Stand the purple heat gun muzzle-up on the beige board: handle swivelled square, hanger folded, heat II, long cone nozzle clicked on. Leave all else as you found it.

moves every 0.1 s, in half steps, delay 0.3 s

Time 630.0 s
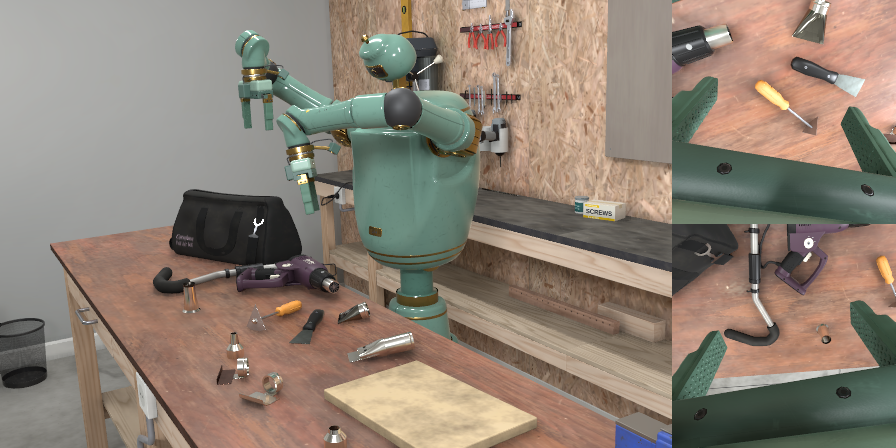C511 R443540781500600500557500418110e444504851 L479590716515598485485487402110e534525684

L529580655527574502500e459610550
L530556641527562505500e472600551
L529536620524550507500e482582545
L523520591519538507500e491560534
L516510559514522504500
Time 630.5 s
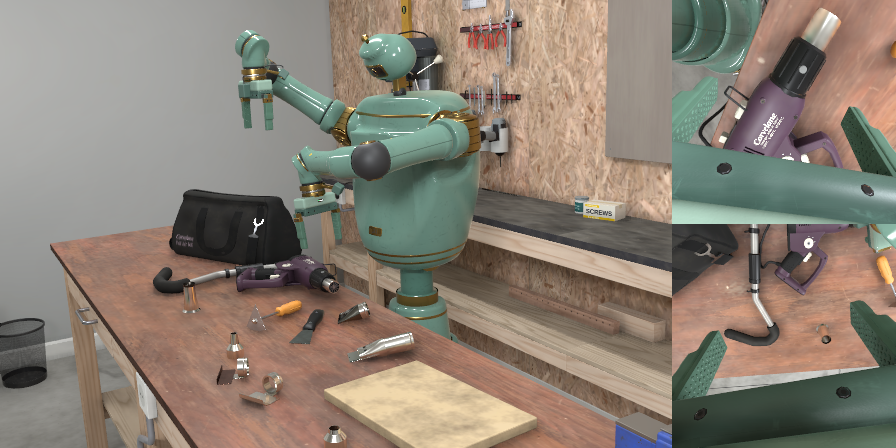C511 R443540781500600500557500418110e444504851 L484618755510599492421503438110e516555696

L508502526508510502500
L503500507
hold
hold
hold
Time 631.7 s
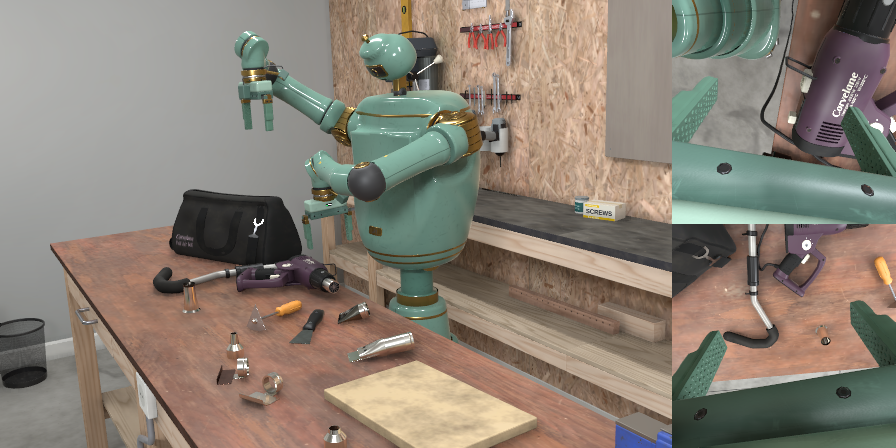C511 R443541780502600499556498417110e443505850 L488622772506600503409506460110e514569704

R527534458490522473500e489518487
R531536451491528469500e488522486
R535536446491534464500e486524485
R539536439491542457500e486526485
R543532432492550451500e484530484
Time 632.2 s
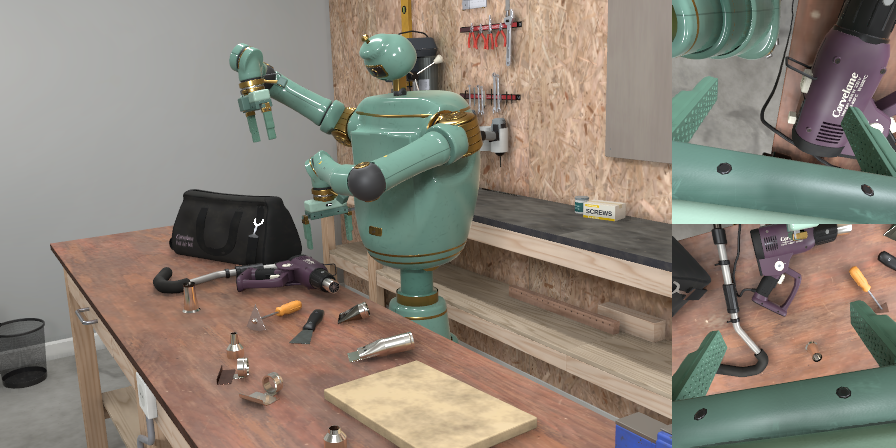C511 R448549772518598492542485411110e441507847 L488622772506600503409506460110e514569704

R541530424493558445500e483534485
R536524417498564438500e484536481
R527522411504572430500e485538479
R513520408510580425500e485542479
R496522405515588420500e484546484
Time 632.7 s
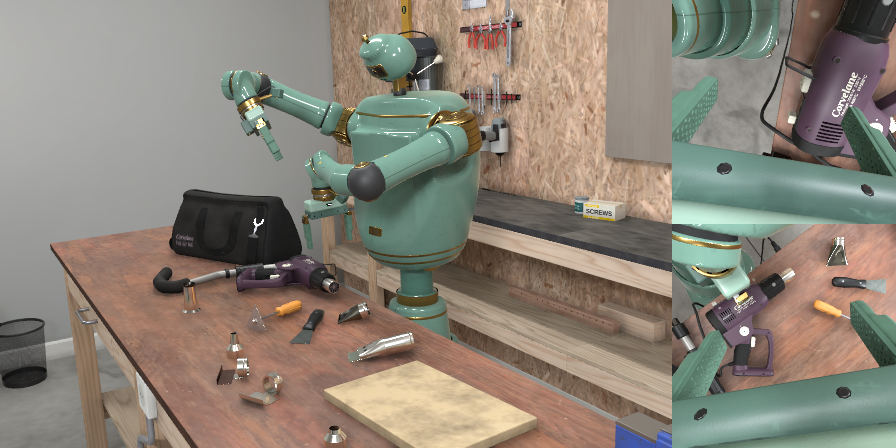C511 R458558755548583472494471404110e438514842 L488622772506600503409506460110e513568704

R475530406521594415500e485550486
R452542408528598407500e488548481
R430562418532602403500e489552484
R410586432538606402500e490556485
R397614455542610402500e491558488
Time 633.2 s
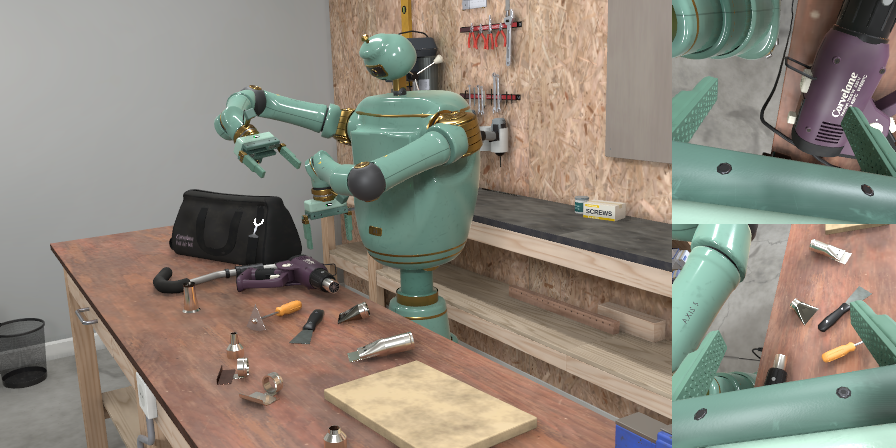C511 R459564731559549437423512437110e434524836 L488622772506600503409506460110e514568704

R391638479544612403500e494556487
R395648505544614407500
R408638524540610417500
R430602528535602430500
R453558523530590446500e505506475
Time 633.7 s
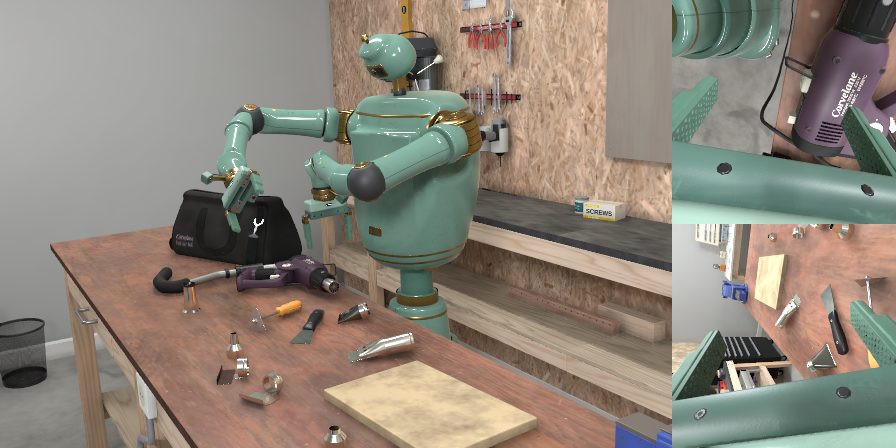C511 R436590716519540410453584528110e432538831 L488622772506600503409506460110e513569704

R473520519526578457500e507492476
R486506524525572462500e508486475
R489510538528570461500e507492476
R488524556533570461500e505502484
R486538573534570462500e503510488
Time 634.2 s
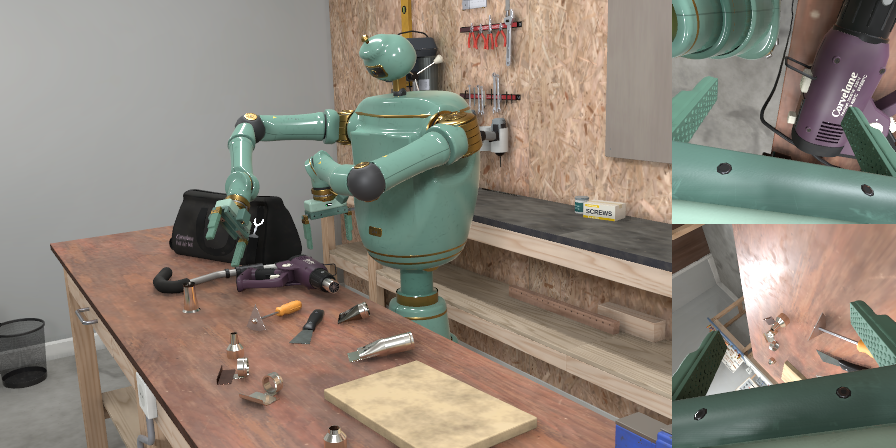C511 R419612722477566429545572553110e433543825 L488622772506600503409506460110e513569704

R489542584534568462500e499520497
R499540588535564465500e499524502
R509536587534556467500e498526503
R516530579533548468500e499526502
R522522572532540470500e499526497
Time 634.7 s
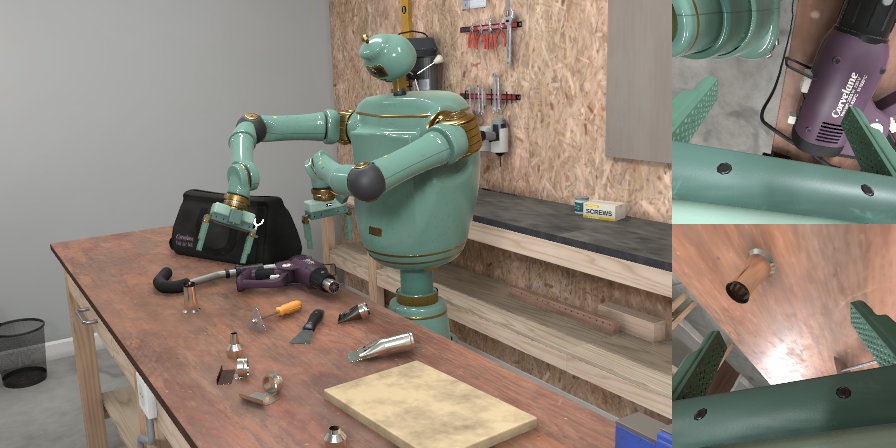C511 R416619737471590468590537524110e434544822 L488622772506600503409506460110e513569704

R525514564531534472500e501522503
R524508557526530476500e500520500
R523504547524524479500e502516501
R520502540520518482500e501514503
R518500532516514484500e500512500
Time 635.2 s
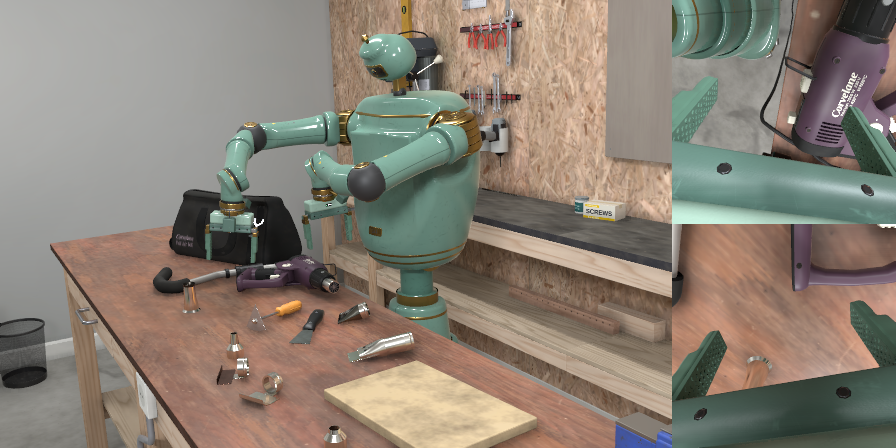C511 R421626757492600504599509490110e433550824 L488622772506600503409506460110e514569704

R513498524512510488500e500508500
R511498516510506492500e501506498
R507498511506504494500e501506498
hold
hold
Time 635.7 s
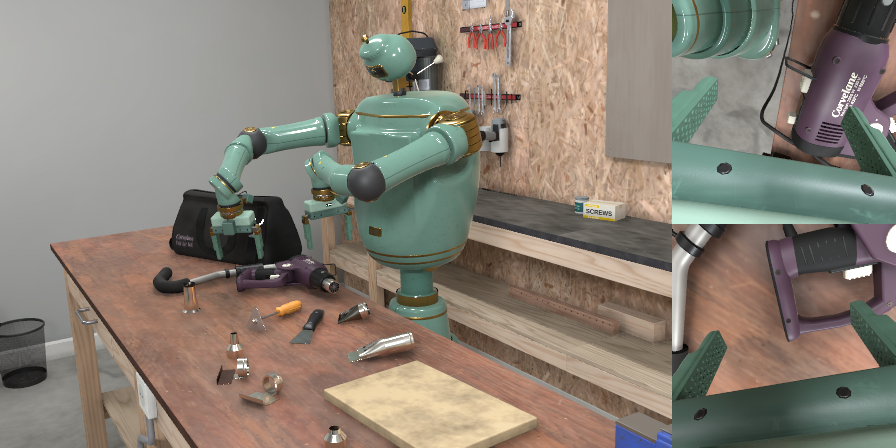C511 R426627767509598520597497474110e433554824 L488622772506600503409506460110e514569704

hold
hold
hold
R502498501500500500460 L500500500500500500460
R502498501500500500460 L500500500500500500460
R500500500500500500460 L500498500500500500460
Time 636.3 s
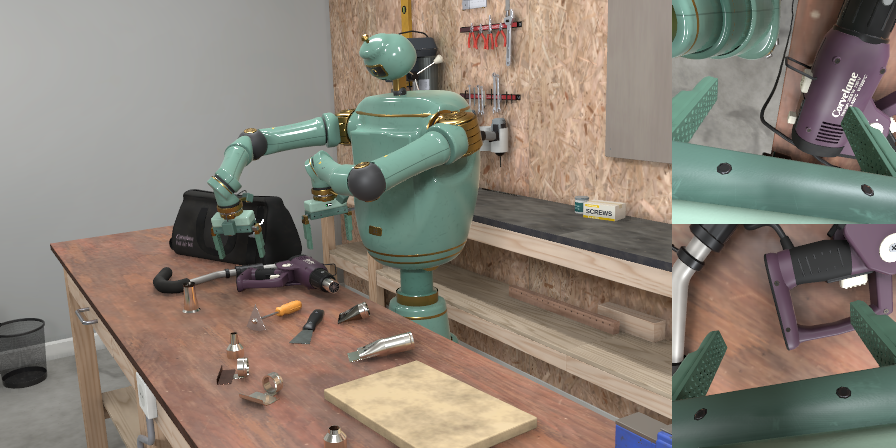C511 R427627768512597522596495473110e433554824 L488622772506600503409506460110e514569704

R500500500500500500462 L502498501500500500460
L502500501500500500460
L502500501500500500463
hold
hold
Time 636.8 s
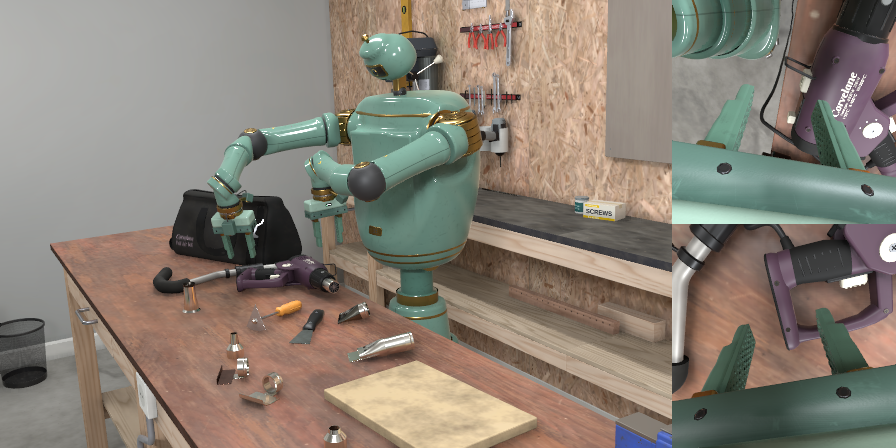C511 R426627768512597522596495473042e433554824 L488622772506600503409507460037e514568704

hold
R501518498 L500512500
R500546496 L497528501
R501570498 L495544501500498500500
R502582501 L493556503
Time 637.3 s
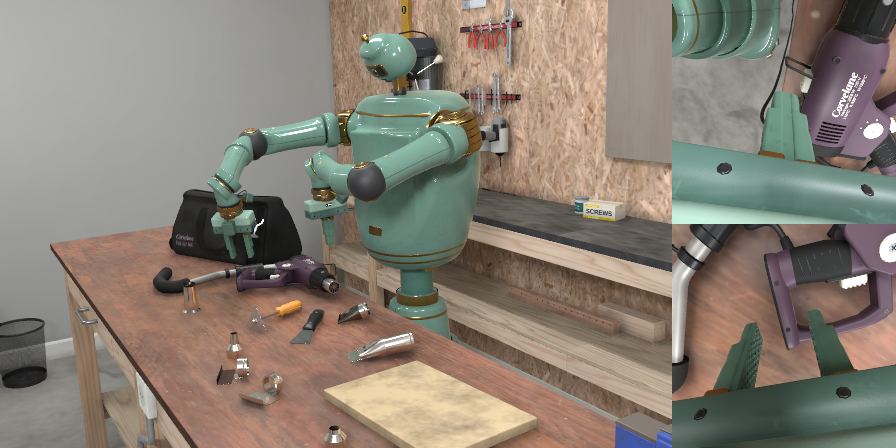C511 R426627768512597522596495473042e433554824 L488622772506600503409506460000e514569704

R505576508501500503500 L496560502
R506560510499500502460 L501556503e515548509
R504536509499500502460 L502546501e515542509
R502514504499500502464 L502538501
L492524498
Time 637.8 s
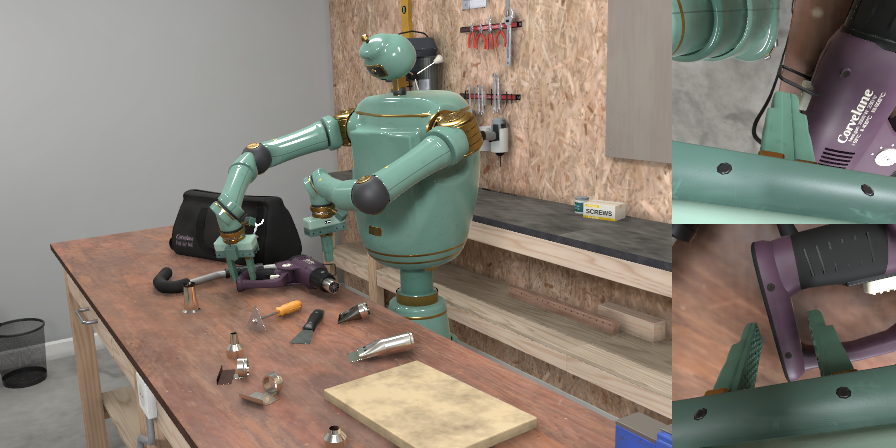C511 R427645769512597523596495472042e436565821 L486636772506600503409507459000e516577706

L484510492
L477502491
L480500490
L484500492
hold
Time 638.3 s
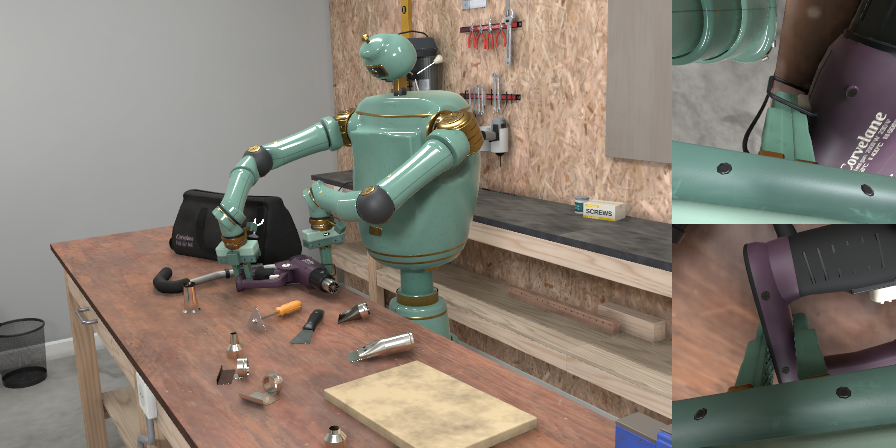C511 R428648769511597523596495473018e436568822 L485643771506600503409507459000e518584708

L489500496
hold
hold
R505506496500494500500
R505506487500484500500
R508506475498472499500
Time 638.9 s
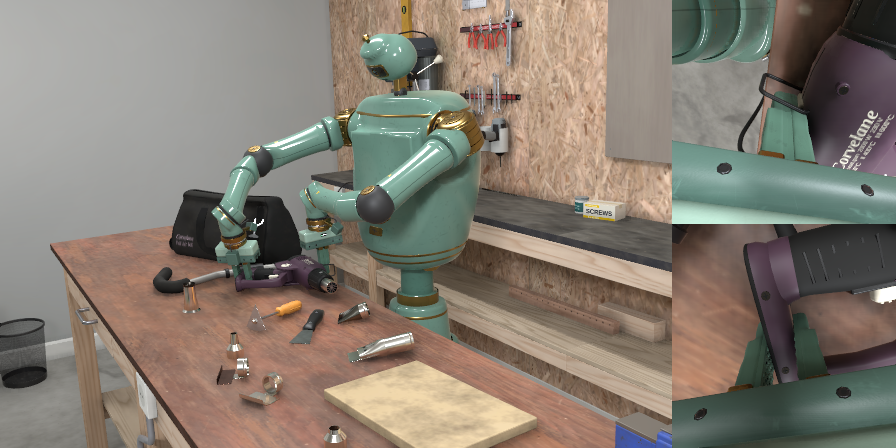C511 R427648769511597522596495472018e436568822 L483643771507600503409508459000e518584708

R511506467498464499500
R515506463498460499500
R518506462498458499500
R522506464498458499500
R525506466498458499500
